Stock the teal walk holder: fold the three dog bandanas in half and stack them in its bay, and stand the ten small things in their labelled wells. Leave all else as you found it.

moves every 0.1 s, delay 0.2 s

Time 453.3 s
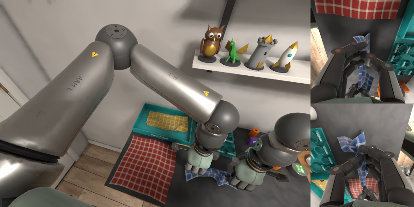C545 R577637289501600506469506405000t500495642i523502644m500511647r477501644e636540252 L542635300502600506531494595000t500504642i523500643m500489647r477500644e481534324

R499485500503500499500i500498499e497480496 L498485501503500499500e500480492
R499485500503500499500e497482495 L498485501503500500500e500479492
R499487500503500499500e498488496 L498487500502500500500e499485494
R499490500i500499500r500498499 L498490500502500499500
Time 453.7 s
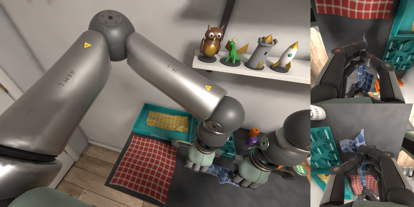C545 R577631289503599511469511405000t500495642i523502644m500511648r477501644e635534251 L542629301503599510530489595000t500504642i523500643m500489647r477500644e480527322

R499492500501500500500 L498493500
R498495500 L498495501501500500500
hold
R499499499
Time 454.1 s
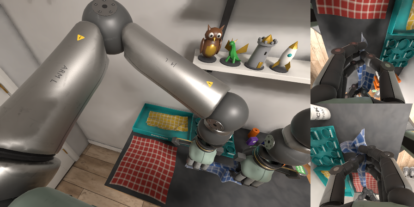C545 R577627290504599513470514406000t500495642i523501644m500511648r477501644e635530249 L542625301504599513530487594000t500504642i523500643m500489648r477500644e480522321

hold
hold
hold
R498498500 L499500499
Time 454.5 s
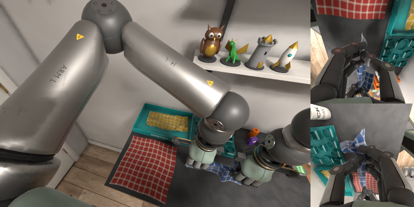C545 R577627290504599513470514406000t500495642i523501644m500511648r477500644e634530249 L542625301504599513531487594000t500504642i523500643m500489648r477500644e480522320

L500500499
R497497500 L500499499
L500499498
R498498499
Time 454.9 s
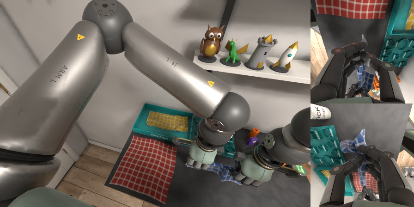C545 R577626290504599513470514406000t500495642i523501644m500511648r477500644e634530249 L542625301504599513531487594000t500504642i523500643m500489648r477500644e480522320

hold
R498499499
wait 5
Rt500511493i500505500m500491496r500505500
Rt500516490i500504500r500504500
Ri500505500r500505500
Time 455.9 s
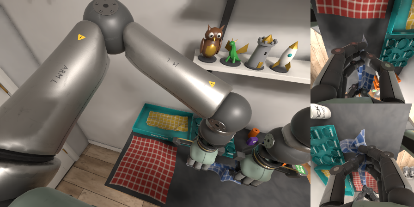C545 R577626290504599513470514406000t500495642i523501644m500511648r477500644e634529249 L542625301504599513531487594000t500504642i523500643m500489648r477500644e480522320

Rt500515490i500506501m500491497r500506502
Ri500506501m500491496r500506501
Ri500506501m500491496r500507501
Rt500510493i500507501m500491497r500506501
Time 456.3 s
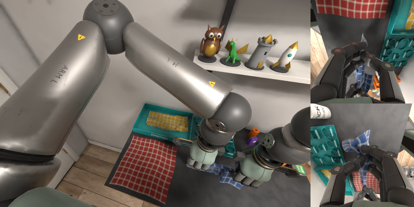C545 R577626290504599513470514406000t500500640i523506644m500515648r477504644e634529249 L542625301504599513531487594000t500504642i523500643m500489648r477500644e480522320

Ri500507501r500507501
Ri500507501m500491497r500507501
Ri500507501
Ri500507501
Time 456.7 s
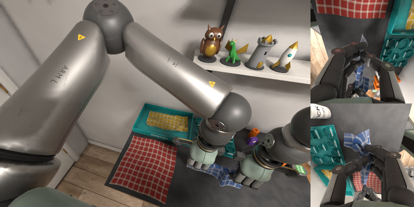C545 R577626290504599513470514406000t500506635i523513645m500517648r477512645e634529249 L542625301504599513531487594000t500504642i523500643m500489648r477500644e480522320

Rt500506496i500506501
hold
Rt500505495
Rt500505495m500490497
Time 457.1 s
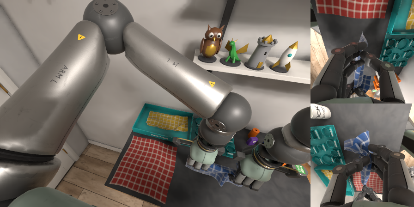C545 R577626290504599513470514406000t500508634i523522646m500518649r477518646e634529249 L542625301504599513531487594000t500504642i523500643m500489648r477500644e480522320

Rm500490497
Rt500504496
Rt500502497
Lt500490495
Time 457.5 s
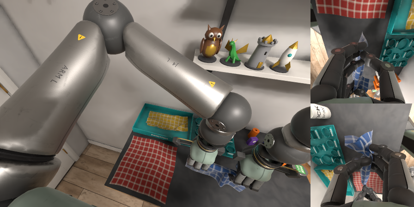C545 R577626290504599513470514406000t500509631i523524647m500519649r477518646e634529249 L542625301504599513531487594000t500504642i523500643m500489648r477500644e480522320

hold
Rt500502497
Rt500503497 Lr500501500
Rt500503497m500490497 Lm500513495
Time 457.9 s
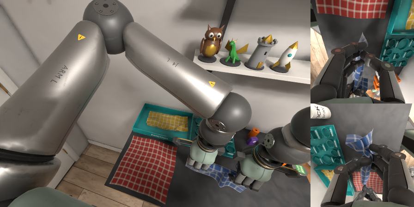C545 R577626290504599513470514406000t500509630i523524647m500518648r477518646e634529249 L542625301504599513531487594000t500504643i523500643m500488648r477500644e480522320

Rt500504496
hold
Rt500504496 Lt500489495
Rt500504496
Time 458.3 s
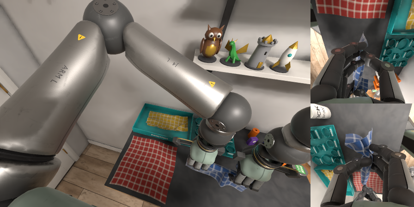C545 R577626290504599513470514406000t500510628i523524647m500518648r477518646e634529249 L542625301504599513531487594000t500504643i523500643m500488648r477501644e480522320

Rt500504496
Rt500504496 Li500501500m500514495r500501499
Rt500502497m500491497 Lt500489494
hold
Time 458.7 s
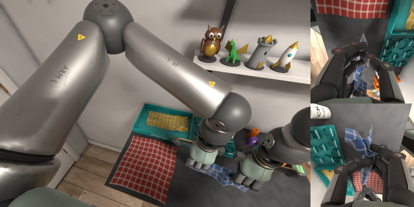C545 R577626290504599513470514406000t500511626i523524647m500516648r477518646e634529249 L542625301504599513531487594000t500503643i523500643m500488648r477501644e480522320

Lr500501500
Rt500502497m500491497
Rm500491497
Rt500503497
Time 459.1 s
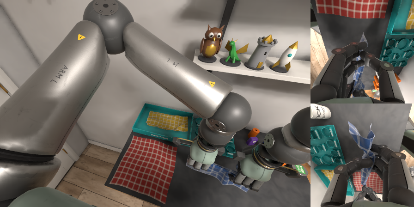C545 R577626290504599513470514406000t500511625i523524647m500515647r477518646e634529249 L542625301504599513531487594000t500503643i523501643m500488648r477502643e480522320

Rt500503496m500491497
Rt500504496
Rt500504496
Rm500491497
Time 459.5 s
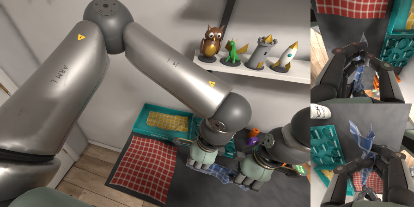C545 R577626290504599513470514406000t500512624i523524647m500515647r477518646e634529249 L542625301504599513531487594000t500503643i523501643m500488648r477502643e480522320

Rt500503498
Rt500503498
Rt500503497m500491497
Rt500502497
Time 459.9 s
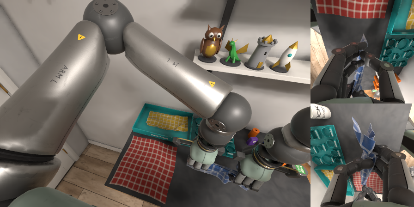C545 R577626290504599513470514406000t500512622i523524647m500514647r477518646e634529249 L542625301504599513531487594000t500503643i523501643m500488648r477502643e480522320

hold
hold
Rt500503496m500491496
hold
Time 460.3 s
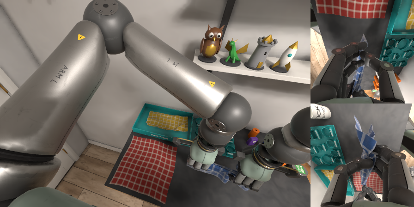C545 R577626290504599513470514406000t500512622i523524647m500513646r477518646e634529249 L542625301504599513531487594000t500503643i523501643m500488648r477502643e480522320

hold
Rm500491496
Rt500503498
hold
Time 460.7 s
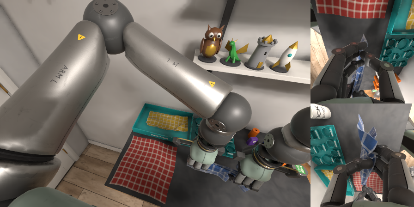C545 R577626290504599513470514406000t500512621i523524647m500513645r477518646e634529249 L542625301504599513531487594000t500503643i523501643m500488648r477502643e480522320

Rt500503499
hold
Rt500503496m500491496
Rt500503496
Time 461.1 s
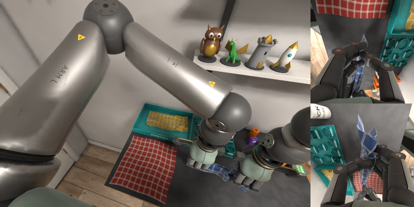C545 R577626290504599513470514406000t500512622i523524647m500512645r477518646e634529249 L542625301504599513531487594000t500503643i523501643m500488648r477502643e480522320

hold
Rt500503496
Rm500491496
hold
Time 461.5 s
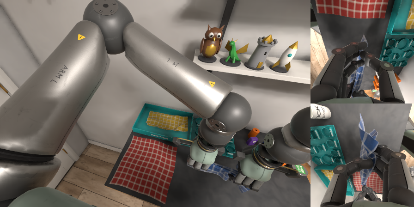C545 R577626290504599513470514406000t500512621i523524647m500512644r477518646e634529249 L542625301504599513531487594000t500503643i523501643m500488648r477502643e480522320

hold
Rt500504498
Rm500491496
Rt500503499
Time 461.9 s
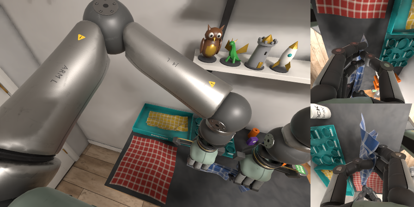C545 R577626290504599513470514406000t500512620i523524647m500511643r477518646e634529249 L542625301504599513531487594000t500503643i523501643m500488648r477502643e480522320

Rm500491496
hold
Rt500503496
hold
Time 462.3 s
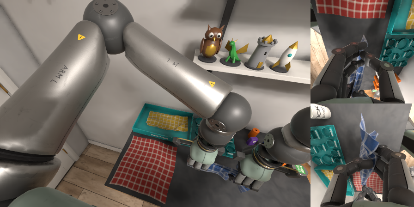C545 R577626290504599513470514406000t500512621i523524647m500511643r477518646e634529249 L542625301504599513531487594000t500503643i523501643m500488648r477502643e480522320

hold
Rm500491496
hold
Rt500503497
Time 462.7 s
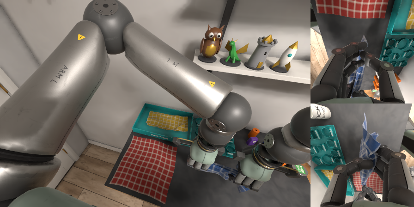C545 R577626290504599513470514406000t500512620i523524647m500511643r477518646e634529249 L542625301504599513531487594000t500503643i523501643m500488648r477502643e480522320

Rt500503498
hold
Rt500503499
hold
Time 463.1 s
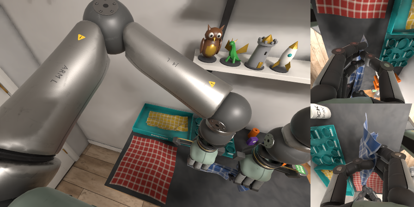C545 R577626290504599513470514406000t500512619i523524647m500511642r477518646e634529249 L542625301504599513531487594000t500503643i523501643m500488648r477502643e480522320

Rt500503500
R497497501501500499500 L498497501501500500500
R495495504502500499500t500503497 L496495504502500499500
R493492507503500499500m500491496 L493491507502500499500
R490489511503500499500 L491489510503500499500
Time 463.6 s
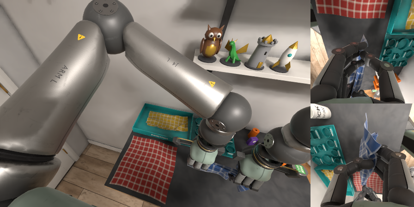C545 R576626290504599514470514406000t500513620i523524647m500512643r477518646e633529250 L542625301504599513531486594000t500503643i523501643m500488648r477502643e480522320

R486491514503500499500 L489490513504500498500
R483495515503500499500 L486493516
R482496517502500499500 L484496517502499499500
R481497517502500499500t500503498 L483498517
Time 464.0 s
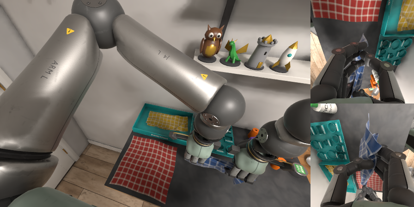C545 R573622295506598518470519407000t500512620i523524647m500511642r477518646e630526254 L539621306506598518530481593000t500503643i523501643m500488648r477502643e475519321

R480497517e479490519 L481498516502500500500
R479497517502500500500t500503499e476483517 L480497516
R479497516502500500500e475487517 L479497516502500499500
R479498516502500499500t500502500e478494518 L478498516502500499500
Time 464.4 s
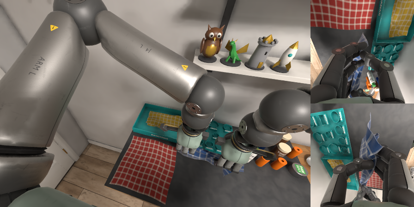C545 R565621303507598520470521407000t500513619i523524647m500511642r477518646e622523263 L532620313506598520530479593000t500503643i523501643m500488648r477502643e466518323

R479499516e479499518 L478498517502500500500
R478498517502500500500t500503497e480500517 L478498518502500500500
R479498517502500500500e480500516 L479499517502500499500
R479499517502499499500 L479499516
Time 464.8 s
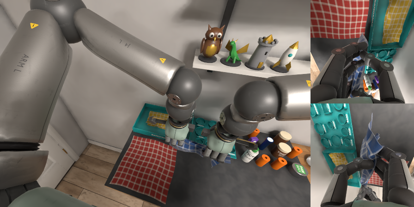C545 R556620311508597522470524408000t500513620i523524647m500512642r477518646e612519271 L523619321507597523529476592000t500503643i523501643m500488648r477502643e455518324

R479499517502499499500 L479499516502500500500
R480499517502500500500 L479499517502500500500
R481499517502500500500 L480498518502500500500e476501498
R481499517502500500500t500502498 L481498518502500500500
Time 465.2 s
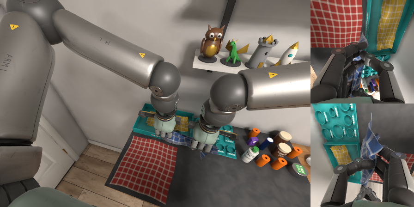C545 R547620319509596525471527408000t500513620i523524647m500512642r477518646e602519277 L514619329508596525529473592000t500503643i523501643m500488648r477502643e444519325

R482499518502500500500 L483499518502500499500
R484499518502500499500t500503499 L484500518502500499500
R485500519503500499500t500503500 L485500519502500499500
R485501520503500500500 L485501520502500499500
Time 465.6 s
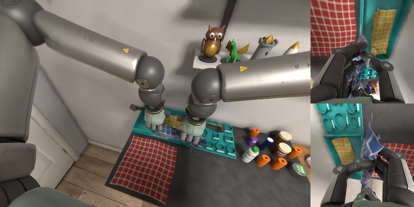C545 R539620327509596527471529409000t500513619i523524647m500511642r477518646e594520282 L506619337509596528529471591000t500503643i523501643m500488648r477502643e433520324

R486502520503500500500 L486502520503500500500
R487503520503500499500t500502497 L487503520503500500500
R488504521503500499500m500491496e479504508 L488503521503500499500
R488504521503500499500 L488504521503500499500
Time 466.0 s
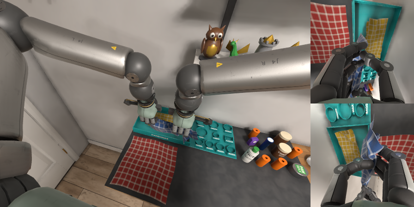C545 R532621336510595531471532410000t500513620i523524647m500512642r477518646e586522286 L499619347510595531529468590000t500503643i523501643m500488648r477502643e425523323

R489504520 L489504520503500499500
R491504517502500500500 L491504518e494505499
R494502513503500500500t500503498m500491496 L494502513502500500500
R497501509 L497500509
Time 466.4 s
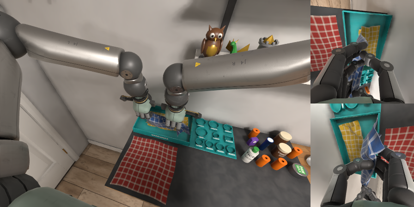C545 R527623346512593534472536411000t500513619i523524647m500511641r477518646e577524290 L493622357511593534529464589000t500503643i523501643m500488648r477502643e419527322

R498500504t500503499 L499500504
hold
Rt500502500m500491496 L500499499
Rm500491496
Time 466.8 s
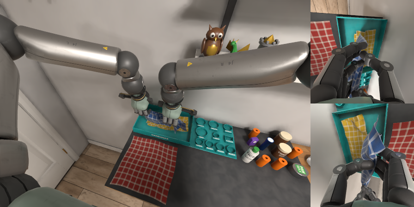C545 R525624351512593536472538412000t500513619i523524647m500511641r477518646e573526291 L491623361511593536529462588000t500503643i523501643m500488648r477502643e417527321

hold
Rt500503497
hold
R503499498t500502497 L503499498
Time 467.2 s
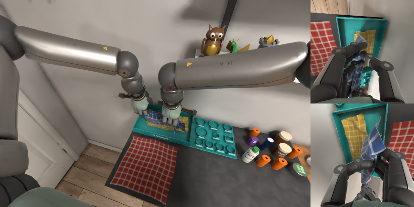C545 R524624351512593536472538412000t500513619i523524647m500511641r477518646e573526291 L491623362511593536529462588000t500503643i523501643m500488648r477502643e417527321

hold
hold
hold
Rt500503499 L500499498
